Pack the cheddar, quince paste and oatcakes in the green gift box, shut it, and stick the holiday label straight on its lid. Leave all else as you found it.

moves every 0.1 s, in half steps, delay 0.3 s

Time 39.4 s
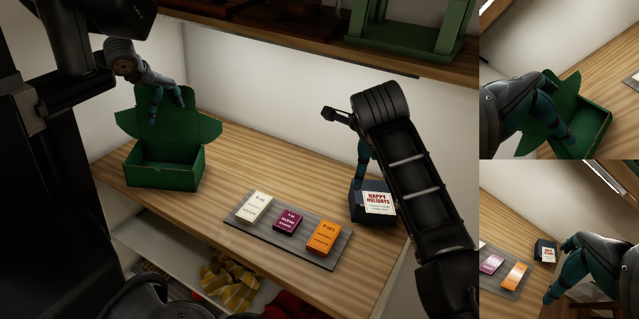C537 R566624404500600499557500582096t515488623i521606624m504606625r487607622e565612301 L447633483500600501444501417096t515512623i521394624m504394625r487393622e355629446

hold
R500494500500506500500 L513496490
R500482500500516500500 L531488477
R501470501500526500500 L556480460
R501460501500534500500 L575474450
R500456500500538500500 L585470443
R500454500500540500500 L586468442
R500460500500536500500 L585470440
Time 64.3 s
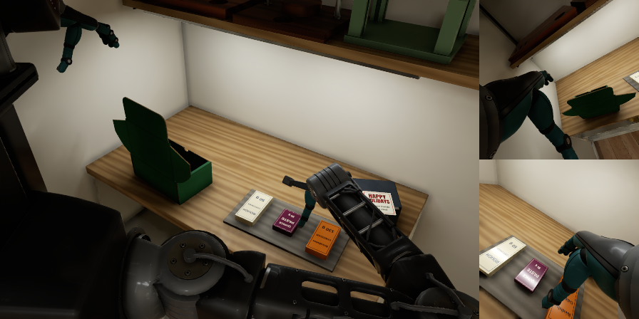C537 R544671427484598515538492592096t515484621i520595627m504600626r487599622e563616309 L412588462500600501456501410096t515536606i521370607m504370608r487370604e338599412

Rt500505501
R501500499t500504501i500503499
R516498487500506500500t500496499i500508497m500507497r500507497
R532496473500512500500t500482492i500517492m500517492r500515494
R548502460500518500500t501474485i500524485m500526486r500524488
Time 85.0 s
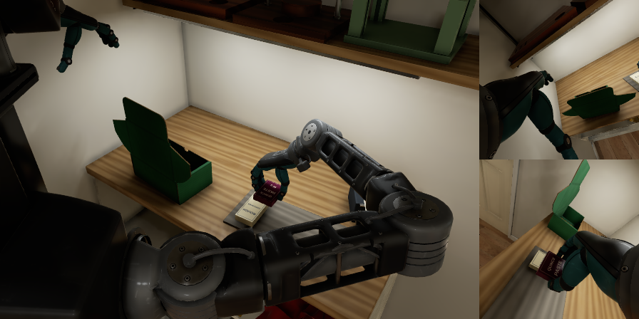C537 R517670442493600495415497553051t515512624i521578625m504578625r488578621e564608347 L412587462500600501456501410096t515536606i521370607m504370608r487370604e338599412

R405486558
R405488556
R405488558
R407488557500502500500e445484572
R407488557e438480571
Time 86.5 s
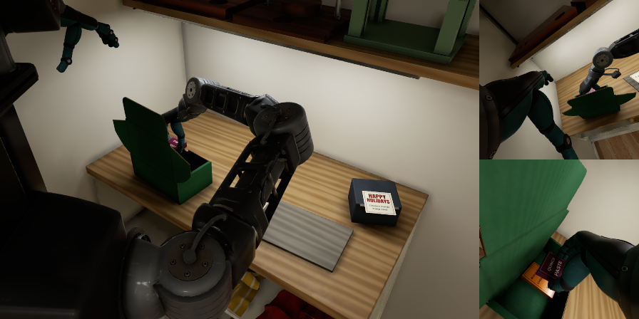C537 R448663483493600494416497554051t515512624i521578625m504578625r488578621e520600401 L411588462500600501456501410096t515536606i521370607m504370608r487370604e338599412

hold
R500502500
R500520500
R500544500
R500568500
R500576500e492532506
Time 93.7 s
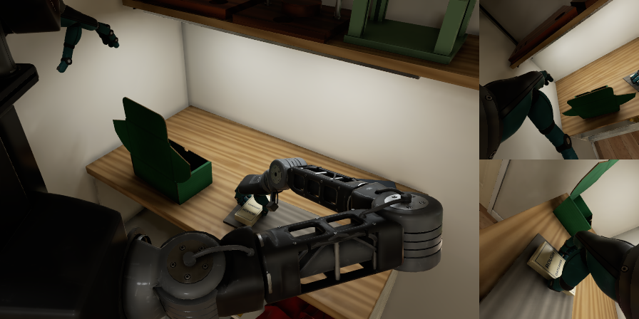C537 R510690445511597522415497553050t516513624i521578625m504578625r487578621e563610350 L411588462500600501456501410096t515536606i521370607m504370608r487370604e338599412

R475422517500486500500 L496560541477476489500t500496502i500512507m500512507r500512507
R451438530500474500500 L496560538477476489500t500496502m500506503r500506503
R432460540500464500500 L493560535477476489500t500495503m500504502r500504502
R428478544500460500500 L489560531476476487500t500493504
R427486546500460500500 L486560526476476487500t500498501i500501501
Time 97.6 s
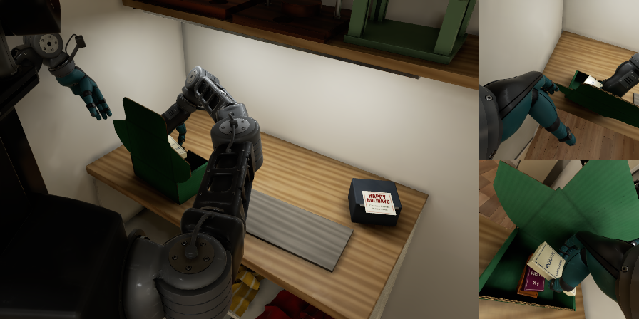C537 R447666484484597519418498442050t515513624i521578625m504578625r487578621e498612409 L403632479543579457505450414096t515512623i521396625m504394626r487393622e336624411

R503542500 L499542504
R500526500 L500522503
R499520501
hold
hold
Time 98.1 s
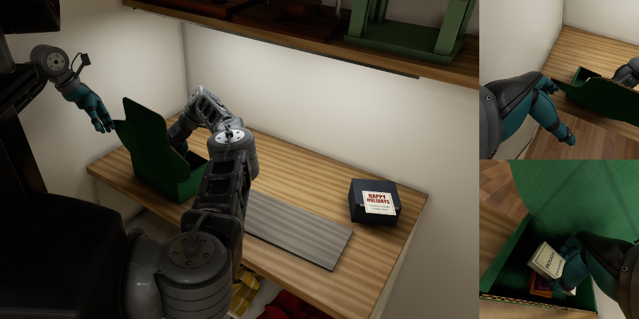C537 R447680484484597518418497442050t515513624i521578625m504578625r487578621e496619409 L403644479543579457505450414096t515512623i521396625m504394626r487393622e335629410

hold
hold
R501510499 L510500510
R501512499 L518500521
L528500531
L531502534
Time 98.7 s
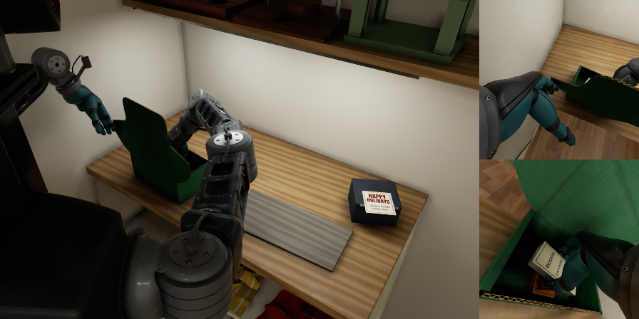C537 R447682484484597518418497442050t515513624i521578625m504578625r488578621e495620409 L403645480543579457505450414096t515512623i521396625m504394626r487393622e335630409

R501512499 L534502534
L537504531i501497499
R500512497 L537504522i502496499
L538504513i503495499
Rt501524496r501497500 L538502507
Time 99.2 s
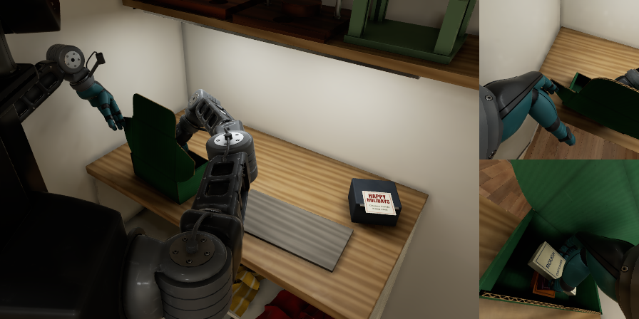C537 R447682484484597519418497442050t515513624i521577625m504578625r487578621e495620409 L410645488543579456505449414096t515512623i519397625m504394626r487393622e345626413

L537502503i503496499
L538502496i503497499
L537500489i503497499
L535500484i503499500
L525500483i503501501
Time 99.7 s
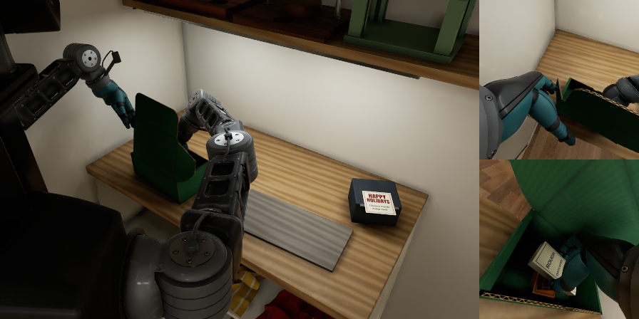C537 R447682484484597519418498442050t515513624i521577625m504578625r488578622e496620409 L418646491543579457506450414096t515512623i520394624m504394626r487393622e355623415

L496496496e490496499
L462492510i501503501e480490500
L441490512t501501500i500503501e466494497
L441490500e460500497
L460494495i499499500
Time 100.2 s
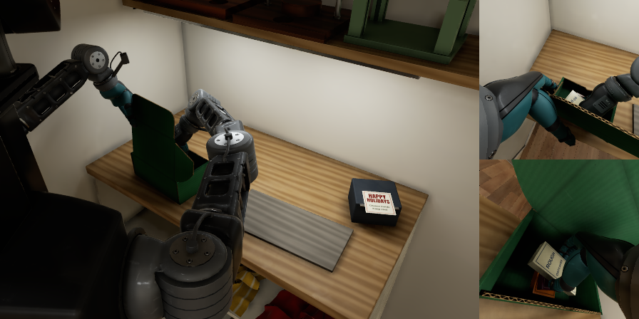C537 R447682484484597519418498442050t515513624i521577625m504578625r488578622e496620409 L423645489543579457506450413096t515512623i523392624m504394626r487393622e357623415

Lt500499500
Li499497499
hold
Li499499500
hold
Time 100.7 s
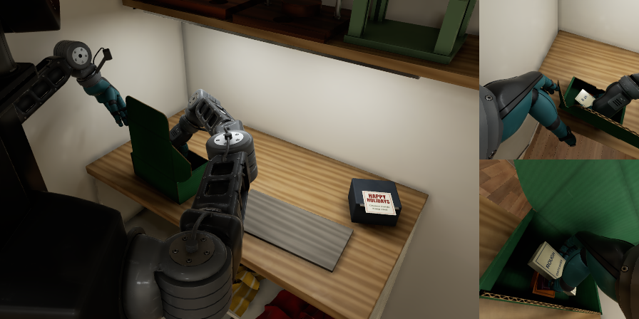C537 R447682484484597519418498442050t515513624i521577625m504578625r488578622e495620409 L414644490544579457505450414096t516512623i522395625m504394626r487393622e350623414

hold
Rt502524496
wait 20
R500500497500500500500
hold
hold
hold
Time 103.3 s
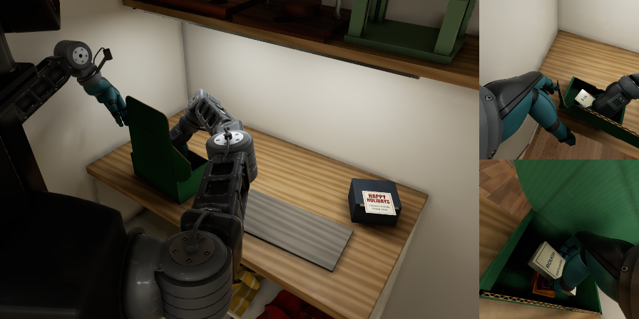C537 R447682484484597519418498442050t515513624i521577625m504578625r488578622e495620409 L414644490543579457505450414096t515512623i521394624m504394626r487393622e350623414

R500502500
R500500500
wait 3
R500506500t501515498i500493499m500495499r500498500 L494484503t500505498i500494496m500493496r500493496
R501512499t500503500i500499500m500499500r500499500 L487466510t500514493i500482488m500481487r500484490
R501510499499500499500t500498500i500502500m500502500r500502500 L482446516t502522486i500480486m500478484r500481486
R501508499t500496500i500504500m500504500r500504500 L480444517t499519487
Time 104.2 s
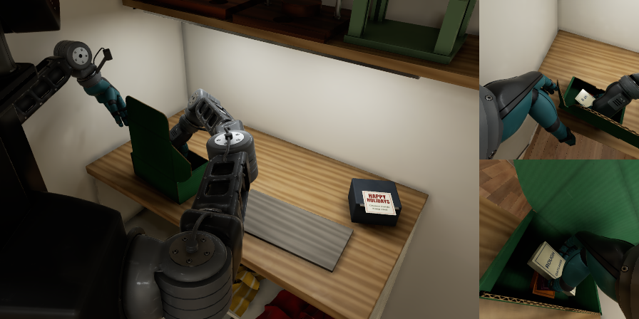C537 R447682484484597519418498442050t516513624i521577625m504578625r488578622e496620409 L414644489543579457505450414096t515512623i521394624m504394626r487393622e350623414

R501500499t500493500i500508500m500508500r500509500 L486460511t499512490i500491492m500492493r500492493
R503488500t500480500i500521500m500521500r500520500 Lr500494495
R506462503499500501500t501474498i500522500m500524500r500522500 Lt500502497r500496497
R509436508t500482498i500515499
R509424511t500494499i500507499m501513499r500509499
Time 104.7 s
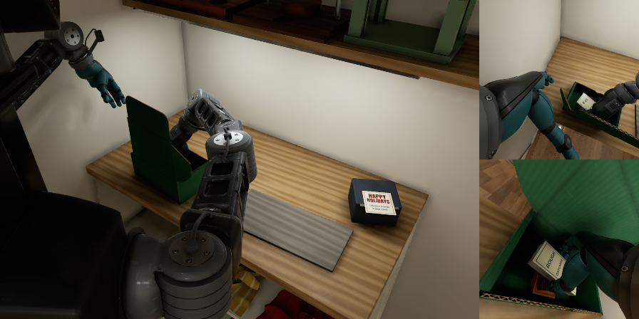C537 R447682484485597518418498442062t516507624i521584625m504584625r488585622e495620409 L410632493544579457505450414096t515535608i521372608m504371609r487373607e352615415

R514422508m501508498 L501500499503500500500
R540422500500506506500t498499500m500505499e554460491 L513496493514506503500
R569422487500512511500t499500500m500499500e600460481 L524494482527514504500
R592424478499514516500m500496501e617466467 L532494476535518504500
R589428470499514516500 L531496474535518504500
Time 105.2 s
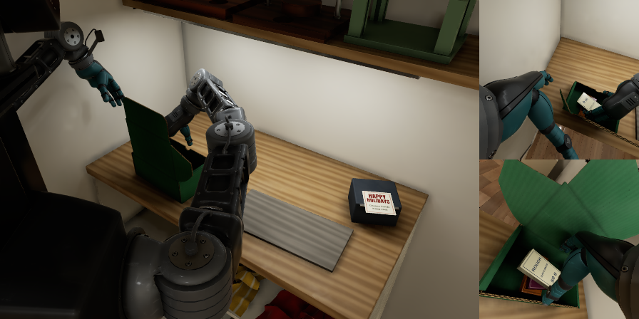C537 R449665486484597518418497442096t516487623i521604625m504610625r488606621e495614409 L410632492543580458505451413096t515536606i521371607m504370608r487369604e352615415

R579434454499514516500 L530494476535518504500
R569442433499514516500 L530492476535518504500
R556464409500512514500e624494415 L532496476535518504500
R536484392499510513500e614498402 L531496474535518504500
R517500384499506510500 L532496473537518506500
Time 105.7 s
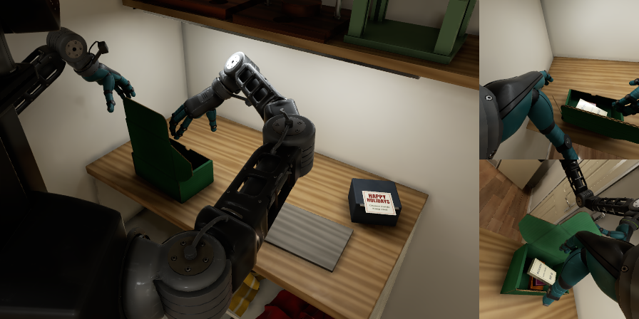C537 R470647478474594521413486453096t515488623i521604625m504607625r488606621e523606400 L417631488534592479492480402096t515536606i521371607m504370608r487369604e344622413

R507510383497506508500 L531494474538518504500
R502516384499504507500 L532494473535518504500
R500524393499504507500e555512411 L532496473535518504500e480510492
R495548434e529510448 L535496473535518504500
R493566479499502504500 L534496474535518504500
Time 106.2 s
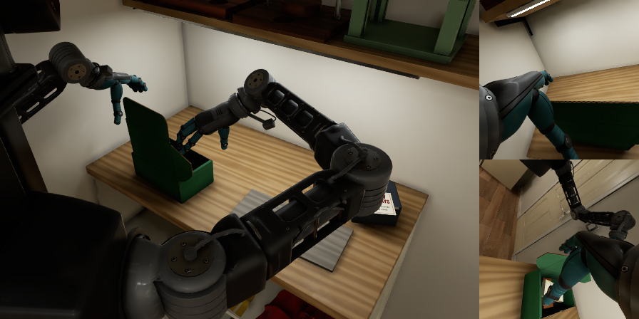C537 R476644451468592523411478461096t515488623i521604625m504607625r488606621e550607376 L425630482529596505477512403096t515536606i521371607m504370608r487369604e338627411

R492568511r499501500 L530496479530516504500
R494552520 L523498483524512504500
R499530516 L513500490514508500500
L504500496
L500500500500500500500
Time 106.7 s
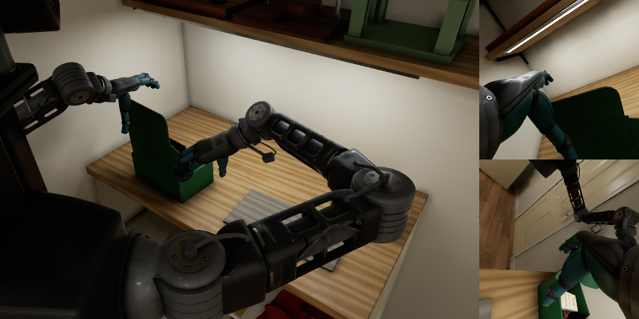C537 R475657440465591523411475463096t515488623i521604625m504607625r488607621e557611365 L433629477527592528462537415096t515536606i521371607m504370608r487369604e334630409

hold
L500500500
L496502496
L477520472
L462540453501498499500
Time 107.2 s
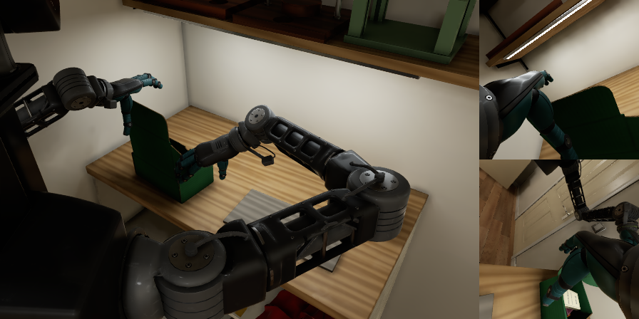C537 R475660442465591523411475463096t515488623i521604625m504607625r487607621e556612367 L434629476527591532460541418096t515536606i521371607m504370608r487369604e334631409

L474546469500498500500
L501538501499500501500
L524526527494500503500
R500500503 L531522537492500506500
L534522539492500509500
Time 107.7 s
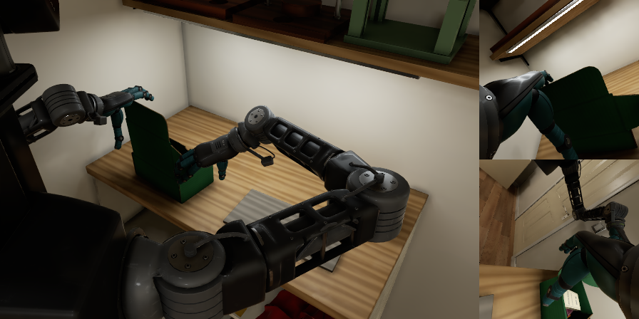C537 R475660441465591523411475463096t515488623i521604625m504607625r487607621e556612367 L429636470527591532461541417096t515536606i521371607m504370608r487369604e327636404

L536530541492500509500
L534544537490500510500
L527566530487500510500e540500511
L516588515486500509500
L504598501486498509500
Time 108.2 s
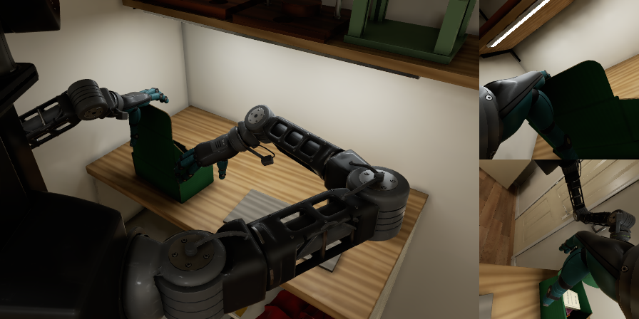C537 R475660442465591523411475463096t515488623i521604625m504607625r487607621e556612367 L437641480522594527459534415096t515536606i521371607m504370608r487369604e337635409

L499576496492498506500
L494560494493498504500
L494546494r500501501
L494536494
L497522497i500501502
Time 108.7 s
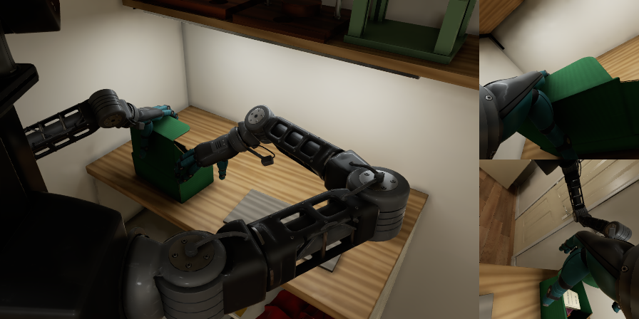C537 R475660442465591523411475463096t515488623i521604625m504607625r487607621e556612367 L440657483514597518457522413096t515536606i521370606m504370608r488368604e344636410

L497514497499500501500i500500501r500501501
hold
hold
hold
R513500513 L497516497
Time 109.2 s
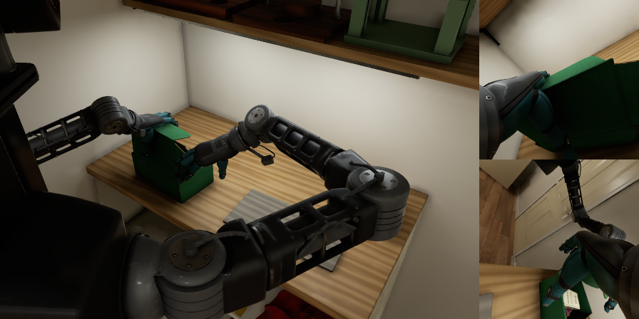C537 R475660442465591523411475463096t515488623i521604625m504607625r487607621e556612367 L440661482513598517456521413096t515536606i521370607m504370608r488369604e344638409

R527500527 L497520497t500500499
R531500531
R526500528
R518502527
R514502528
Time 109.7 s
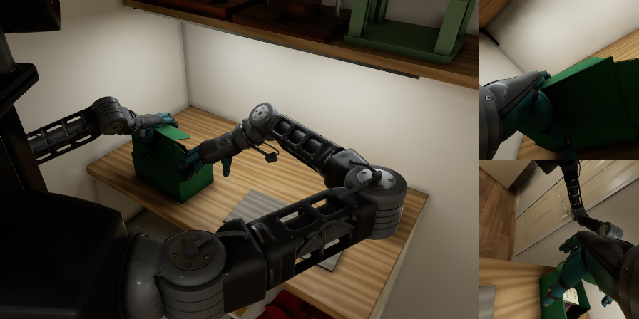C537 R478660446465591523411475463096t515488623i521604625m504607625r487607621e556612368 L440661482513598517456521413096t515537606i521370607m504370608r488370605e344638409

R510500530e487494521 Lt500500501
R507498532r499498501
R502498535
R496498535r498497501
R490498533
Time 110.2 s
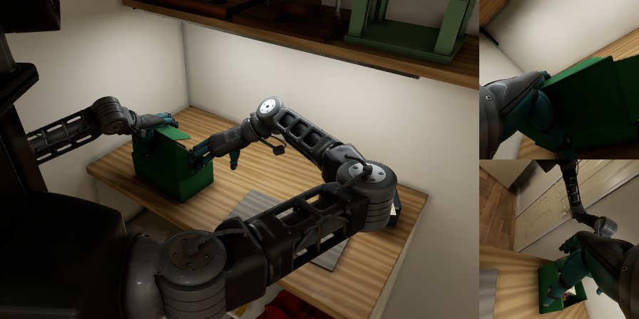C537 R482660453465591523411475462096t515488623i521604625m504607625r489609621e553613372 L440661482512598516456520413096t515536606i521370607m504370608r488370605e344638409

R486498531r497499500
R482498530
R483496523r497501500 Lt501500500
R497496494r497502500
R514496466r497502500
